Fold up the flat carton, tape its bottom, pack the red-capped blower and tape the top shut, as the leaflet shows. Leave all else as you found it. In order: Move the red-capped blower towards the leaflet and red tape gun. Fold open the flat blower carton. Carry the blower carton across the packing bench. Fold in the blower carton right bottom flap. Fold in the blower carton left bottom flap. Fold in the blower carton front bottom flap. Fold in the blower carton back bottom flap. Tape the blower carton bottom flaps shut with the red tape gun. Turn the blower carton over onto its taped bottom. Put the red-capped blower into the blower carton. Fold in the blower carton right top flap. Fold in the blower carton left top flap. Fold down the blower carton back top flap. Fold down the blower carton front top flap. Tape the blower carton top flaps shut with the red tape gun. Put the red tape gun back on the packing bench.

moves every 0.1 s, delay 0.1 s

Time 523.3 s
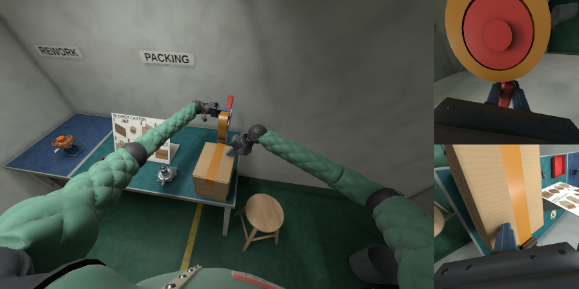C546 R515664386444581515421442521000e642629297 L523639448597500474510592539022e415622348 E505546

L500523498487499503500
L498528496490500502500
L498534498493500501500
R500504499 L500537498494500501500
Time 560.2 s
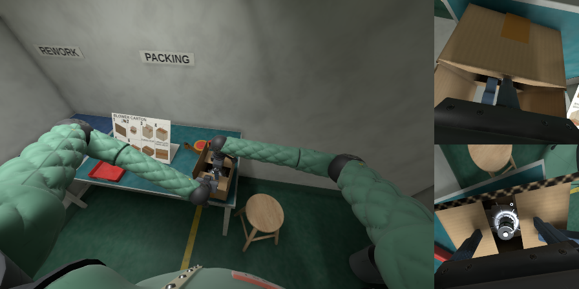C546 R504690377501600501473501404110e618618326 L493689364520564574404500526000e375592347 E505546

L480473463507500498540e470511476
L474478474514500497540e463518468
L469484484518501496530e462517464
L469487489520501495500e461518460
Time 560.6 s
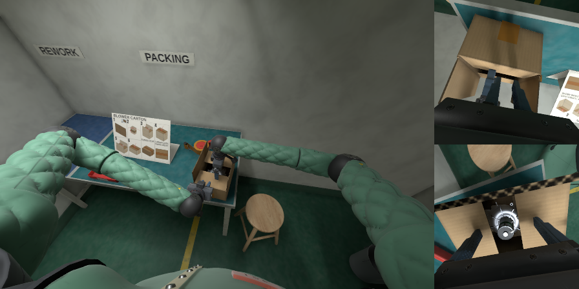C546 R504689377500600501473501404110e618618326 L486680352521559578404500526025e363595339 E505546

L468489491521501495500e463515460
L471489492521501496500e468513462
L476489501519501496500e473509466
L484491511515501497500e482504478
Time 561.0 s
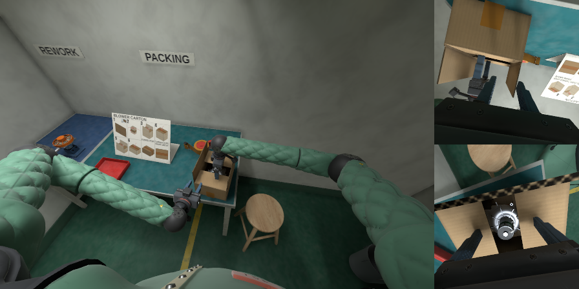C546 R504689378501600501473501404110e618618326 L473674349526531591404499528044e349601323 E505546

L495494522509501498500e497498497
L505497530e506495510
L511498534e511495515
L511498532e510495514
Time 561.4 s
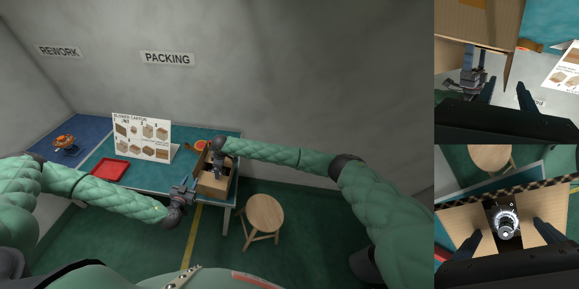C546 R505689378501600501473501404110e619618326 L470672357528518594404498529044e346602320 E505546

L506499519e507497509
L503498506
hold
L500498498500500500460
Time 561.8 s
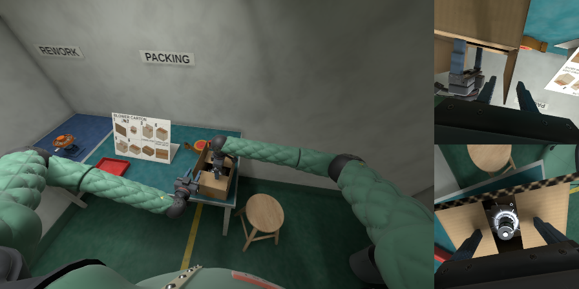C546 R504689377500600500473500404110e618618326 L472672366528518594404498529044e348601322 E505546

L500499498500500500460
L501499499500500500460
L502499499500500500468
hold
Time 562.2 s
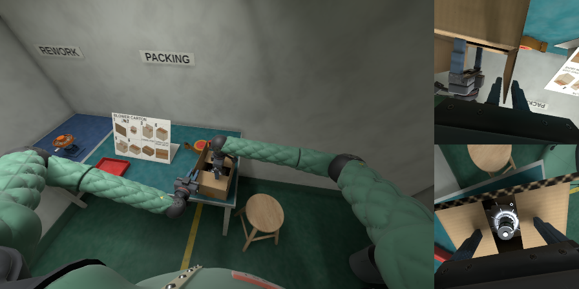C546 R504689378501600500473501404110e618618326 L472672366528518594404499529010e348600322 E505546

hold
hold
hold
L506499497502500507500
L510500496505500515500e516503514
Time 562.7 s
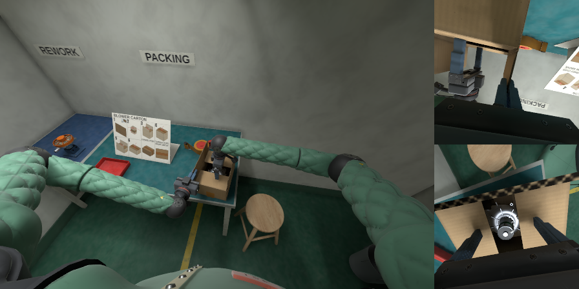C546 R504689378501600500473501404110e619618326 L472672366528518594404498529003e348600323 E505546

L512501496506500519500e521504518
L512501496506500519500e521504518
L512502496506500519500e521505517
L512503496506500519500e522506516
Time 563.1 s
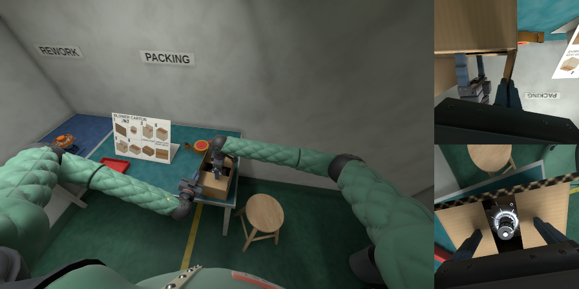C546 R504689378501600500474500404110e618618326 L476673365523517596409470527003e355602328 E505546

L512504496506500519500e521506515
L512505496506500519500e517512508
L511505497506500519500e512516501
L510506497506500519500
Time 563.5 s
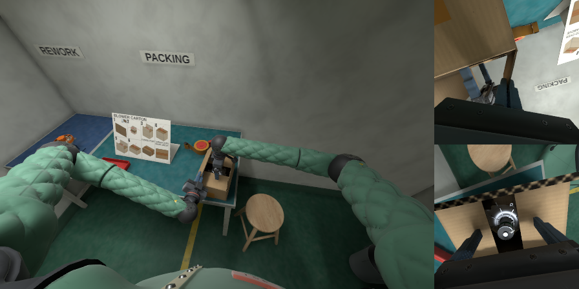C546 R504689378501600500474500404110e618618326 L480675364518514597420444523003e362605333 E505546

L510506497506500519500e515512505
R501499499 L510507497506501520500e512516500
R501489499 L509508497505501519500e511515499
R500478499 L509508497506500520500e510517497
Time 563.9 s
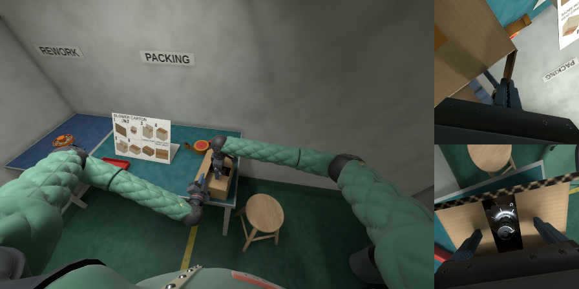C546 R504689378501600500474500404110e618618326 L483678363515511598439423518003e367611333 E505546

R500471499 L508509497506500519500e509517495
R500468499 L507509497506500520500e509515497
R501469499 L505509498505501519500e507514495
R501471499500501500470 L504509498505501518500e505514494
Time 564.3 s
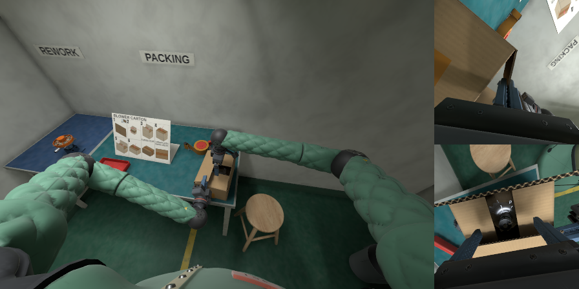C546 R504678377500600500473500404110e619614328 L485681362512507599462408511003e370618331 E505546

R503477502500508500500 L503506498504500513500
R505486505500515500500
R506491506500519500500
R506491506500520500500
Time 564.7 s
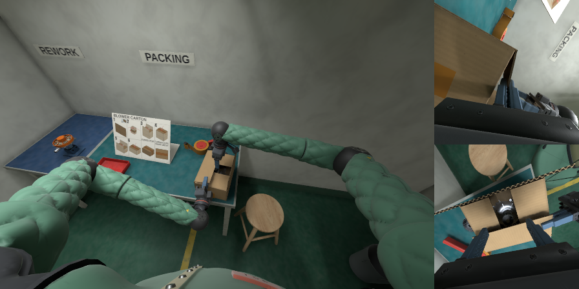C546 R505670379500600500460500408080e620611329 L486683362512504599475403507003e372622329 E505546

R506490506500521500500
R506490506500521500500
R506491506500520500500
R506491506500520500500
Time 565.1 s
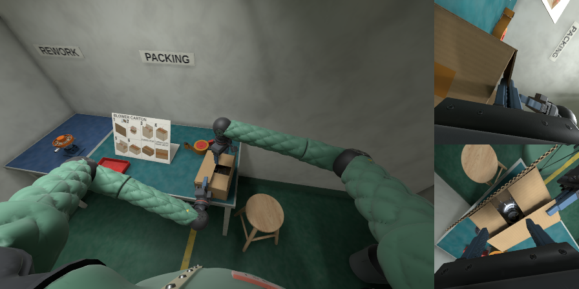C546 R507666382500600500435500424080e621613327 L486683362512504599475403507003e372622329 E505546

R506491506500520500500
R506491506500519500500e499500500
R506491506500519500500
R506490506500520500500
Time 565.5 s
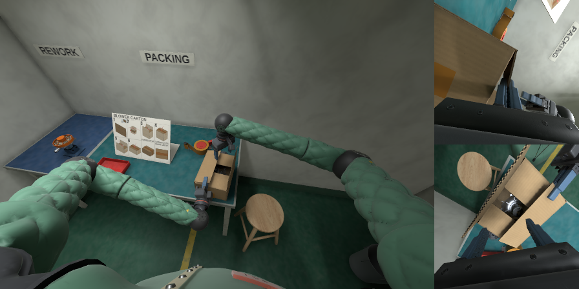C546 R509664385500600500416500445080e621614327 L486684362512504599475403507003e372622329 E505546

R507492505500520500500
R509493506501520500500
R511493506501520500500
R512494505500520500500
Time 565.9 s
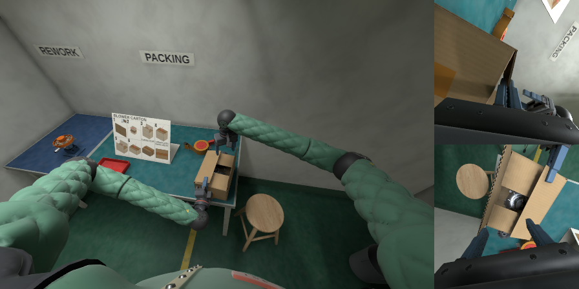C546 R512661388500600500404500472080e621615326 L486684362512504599475403507003e372622329 E505546

R512494505500520500500
R511495505500520500500
R511494506500520500500
R511495506500520500500e501501499
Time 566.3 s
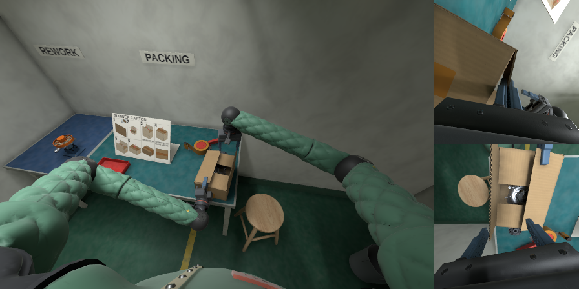C546 R516659390500600500400500496080e623617324 L486684362512504599475403507003e372622329 E505546

R511496506501520500500
R510502505501518500500
R504522503500512500500
R498540502
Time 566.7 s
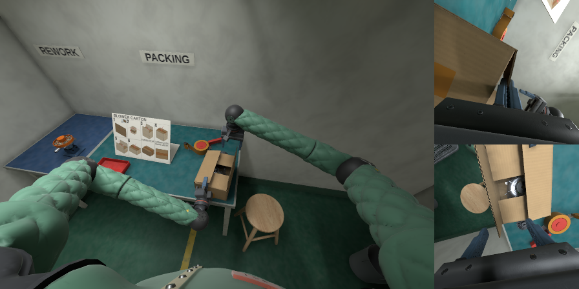C546 R520658393500600500403500524080e624618322 L486684362512504599475403507003e372622329 E505546

R496532500
R498513499
hold
hold
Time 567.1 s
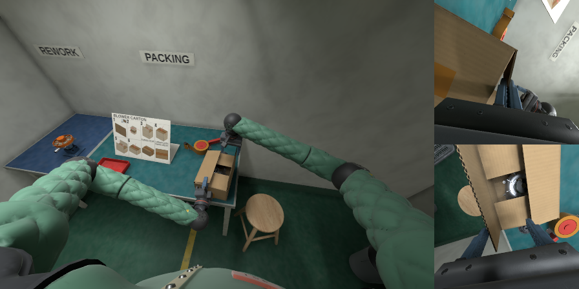C546 R519670394500600499404500529080e622623320 L486684362512504599475403507003e372622329 E505546

R501498499
hold
R501498500
hold
hold
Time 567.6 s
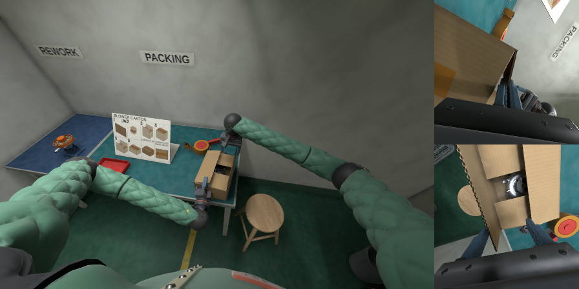C546 R520670394500600500404500528080e622623320 L486684362512504599475403507003e372622329 E505546

R501499499
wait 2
R492500501
R483501504
R475505506
R475509506
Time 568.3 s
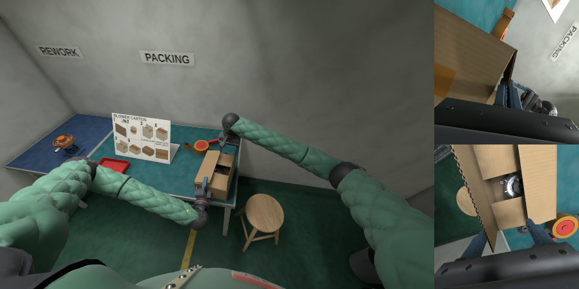C546 R516671395500600500404500528081e618624322 L486684362512504599475403507003e371622329 E505546

R477513505e476504510
R480517504
R486520502
R491521501
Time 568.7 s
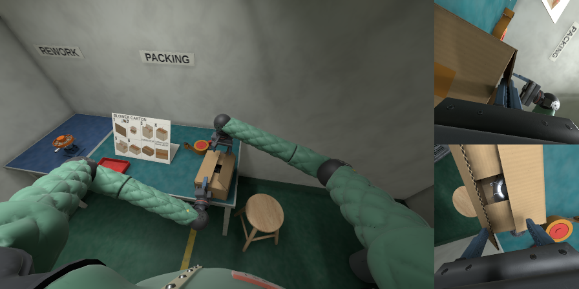C546 R507675398501600499404502529081e610625326 L486684362511504599475403507003e372622330 E505546

R496519500
R499517499 L501499499500500500513
R501512498
L500498499
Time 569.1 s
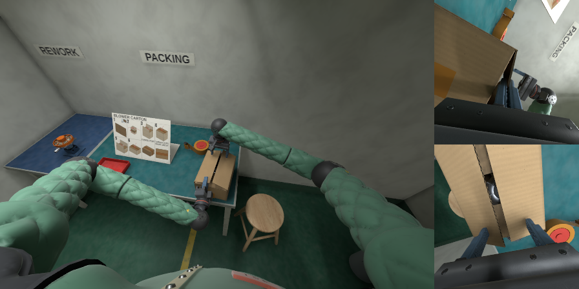C546 R505682399501600499404501528080e607628325 L486684362512504599475404507004e372622329 E505546

L501500498
L501500497
L498500488
L495500477e491509486
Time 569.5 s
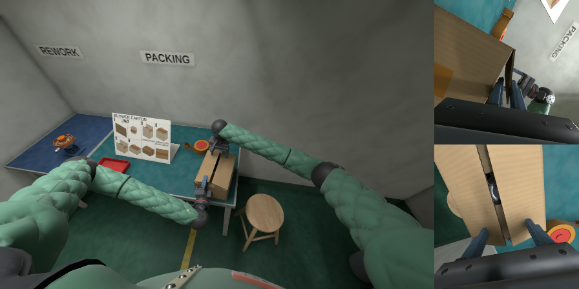C546 R504683399501600500404501528080e607628325 L486683362511504599475403507014e372622330 E505546

L493500470e485515477
L493498470
L493498470
R502504498 L494497474e490507485
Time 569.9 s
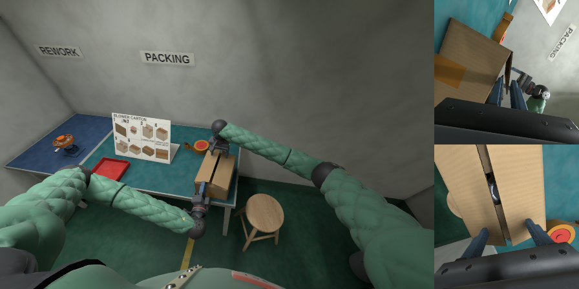C546 R504683399500600500404500528080e607628325 L483683352511505599475403508016e367627322 E505546

R503508498 L497498484e492505488
R503512498 L499498493e496502495
R504516498
R504517498
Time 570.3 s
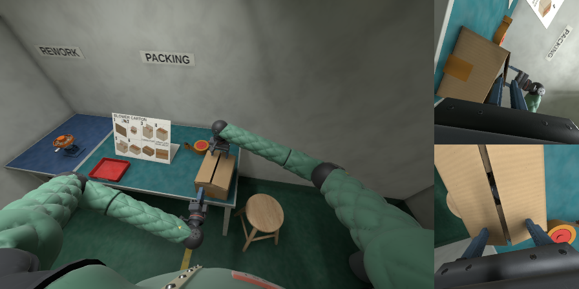C546 R505684399500600500404500528079e607629325 L481683345512505599475403507016e364629318 E505546

R503513498
hold
hold
L501499499
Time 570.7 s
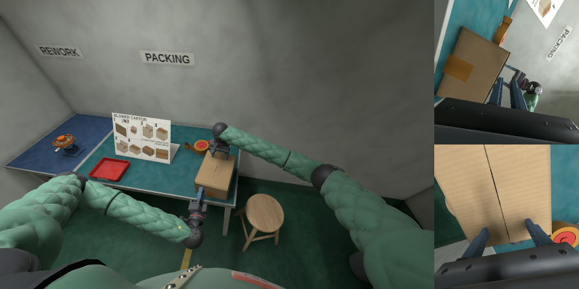C546 R505687399500600500404500528078e607630324 L481683345511504599475403507016e364629318 E505546

hold
hold
hold
L502499499
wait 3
L487502503492500501529
